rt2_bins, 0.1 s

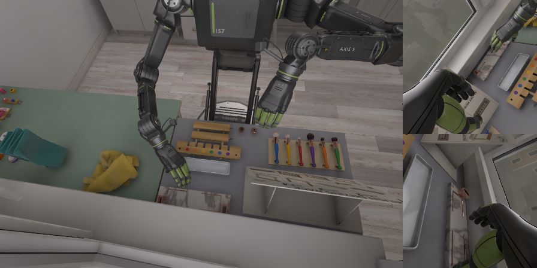R 595 -136 86, 48 2 -87, 36 91 22, 89, tips 15 -5 124, 21 99 125, 4 99 125, -13 100 121, -28 99 105. L 411 145 292, 0 0 -100, -92 39 0, 38, tips 15 -20 125, 21 -73 125, 4 -73 126, -12 -74 122, -27 -76 109. Base. Camera 819 71 871, -46 -17 -87, -20 98 -8

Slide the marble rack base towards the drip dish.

0 129 132 128 134 129 116 17 128 128 128 128 128 128 128 128 128 128 128 128 128 128 128 128 128 128 128 128 128 155 128 128 128 128 128 128 128 128 128 128 128 128 128 128 128 128 128 128
